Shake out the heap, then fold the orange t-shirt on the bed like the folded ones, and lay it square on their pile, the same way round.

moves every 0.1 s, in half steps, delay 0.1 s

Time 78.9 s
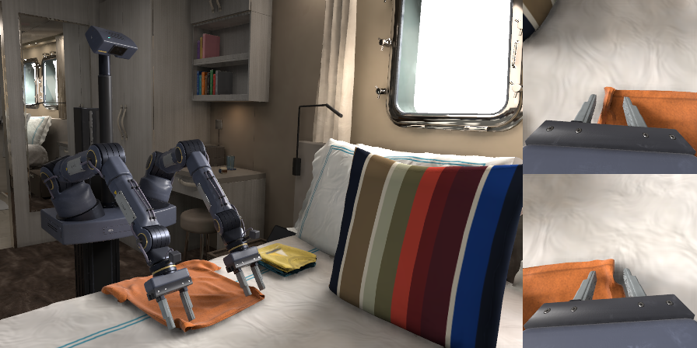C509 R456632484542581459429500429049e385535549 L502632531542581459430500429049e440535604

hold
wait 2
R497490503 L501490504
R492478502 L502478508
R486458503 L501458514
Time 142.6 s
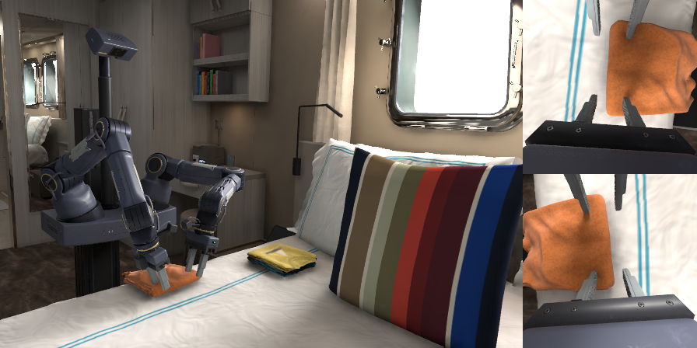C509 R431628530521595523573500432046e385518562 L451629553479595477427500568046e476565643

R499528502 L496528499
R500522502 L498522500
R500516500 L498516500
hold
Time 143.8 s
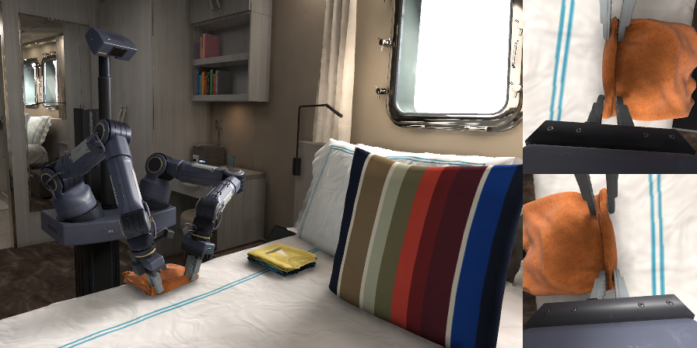C509 R428634534521595523573500432008e386519562 L447634556478595478427499568014e476566645

hold
L497512503502500500492
L499512502500500500494
L500512502500500500495
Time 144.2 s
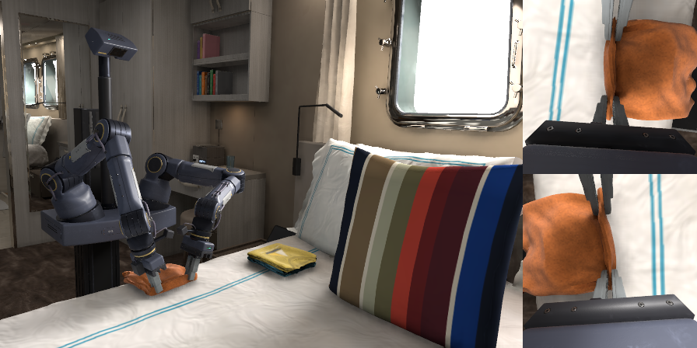C509 R428634534521595522573500432007e386518562 L447634556478595477427500568010e476566645

L500512502500500500495
L500512502501500498495
hold
hold
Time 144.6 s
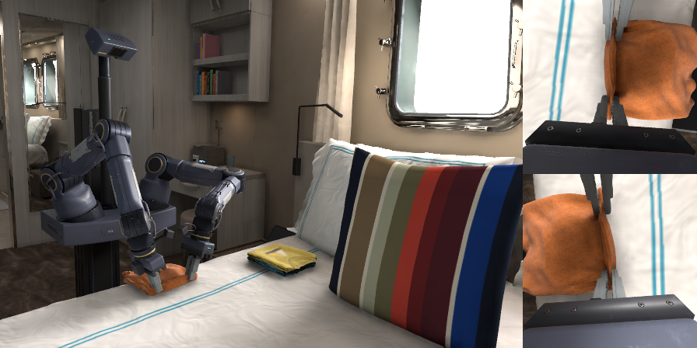C509 R428633534521595522573500432007e386518562 L447634556478595477427500568008e476566645

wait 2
R497508503 L499508502
R495502505 L497502505500500498500
R492492508498500499500 L494492508497500497500
R486480512497500497500 L490480511497500497500e506490515
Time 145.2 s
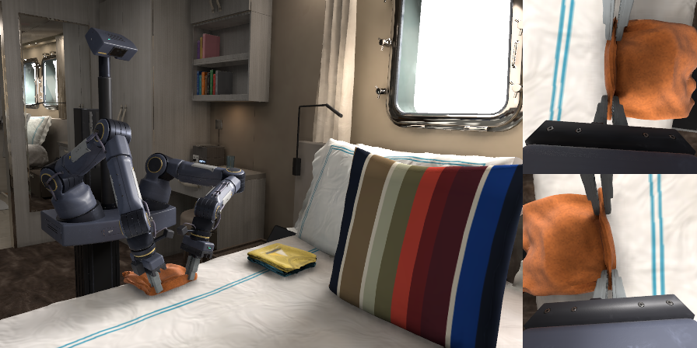C509 R428633534521595522573500432007e385518562 L447633556479595477427500568008e476566645

R483464514497500495500 L487464513495500495500e505484511
R483452514495498495500 L485450514494500493500e505474513
R481444517494498493500 L483444516494500493500
R479442517494500493500 L481442517494500493500
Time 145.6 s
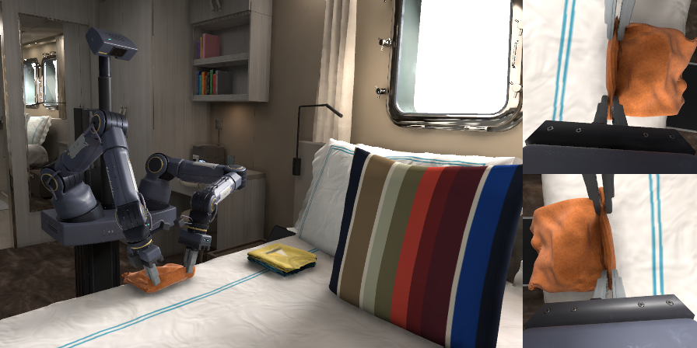C509 R425627537524595520573496432006e381510565 L445627558482595474427505568007e478562648

R478442518494500493500 L478442520495500495500
R476440520495500495500 L476440520495502495500
R476442520495500495500 L478442522495500495500e502468518
R479442517495500495500 L480442519494500493500e499466513
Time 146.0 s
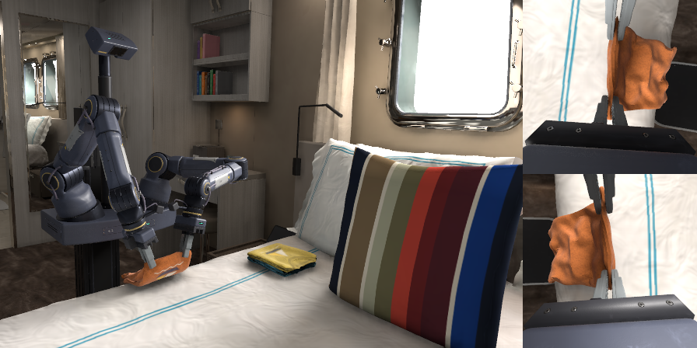C509 R421615540529594516573489432006e374499570 L441615562486594470427510568007e479553651

R483442514494500493500 L483442516494500493500e499466515
R486440512494500493500 L486440512494500493500e496462507
R492438508494500493500 L492438508494500493500e496464509
R497438505493500496500 L495438503494500493500
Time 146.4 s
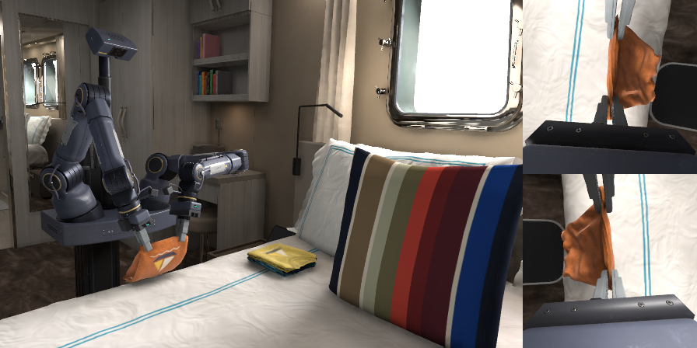C509 R418603543533594512572483433006e364490576 L438603565491594466428517567007e479546655

R499436504492500494500 L499436502494502493500
R501434504492500492500 L501434504494502493500
R502436501494500491500e457476519 L503436503492500494500e495468512
R505440503492500492500 L505440503492500492500e495472514
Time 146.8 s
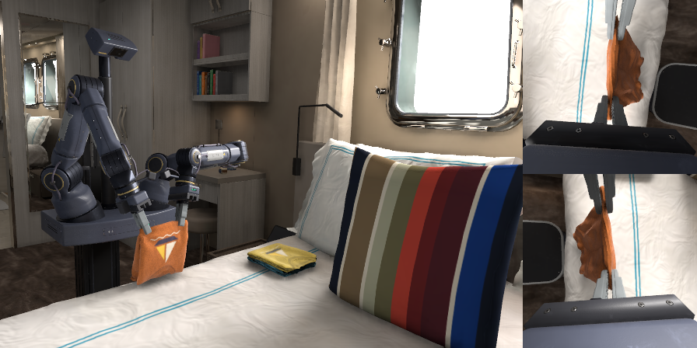C509 R417590544537592507571477434006e356483583 L438590566495593463429523567007e477537657

R513444501492500492500e474484527 L513444503491500490500e496474515
R523446503491500490500e490490533 L521446503491500490500e495476520
R533450502491500490500 L533452502491500490500e498482525
R540456503491500490500 L542456502491500490500
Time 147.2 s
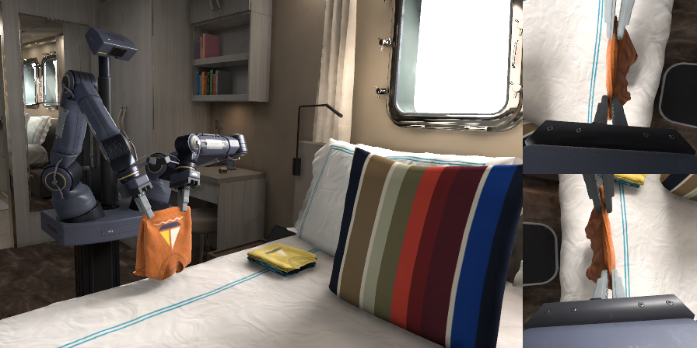C509 R420578544543590503569469435006e350480588 L440579566501590457431531565007e476532660

R540466503492500492500 L542466502492500492500
R535474502492500494500 L533474502492500494500
R525482502495500495500 L523482501495500495500
R515488501497500495500 L515486501497500495500
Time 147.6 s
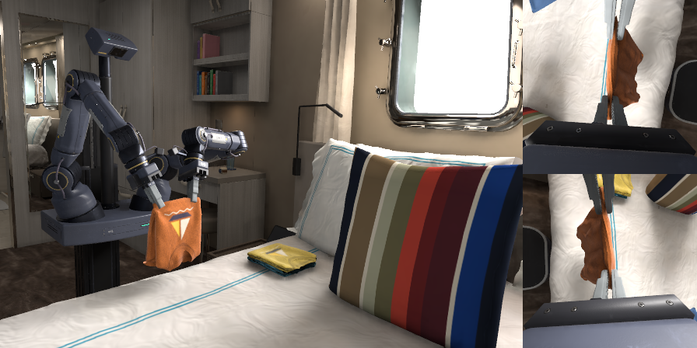C509 R428571545548588498568462437006e351479592 L449571567505588452433538563007e476529666

hold
hold
hold
hold
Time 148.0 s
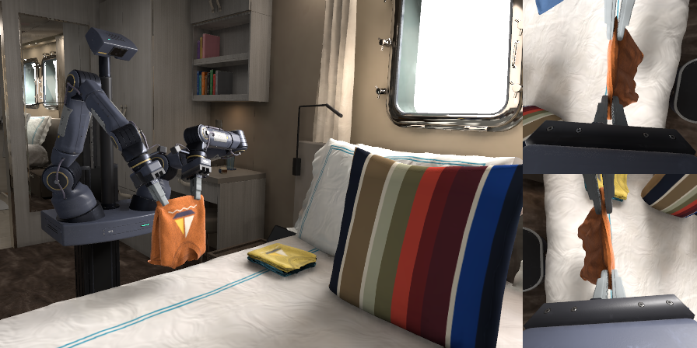C509 R430570545549587496567459438006e351479592 L451570567507587451433541563007e476529667

R498498500 B500504500
B500515500
B500530500
B500544500
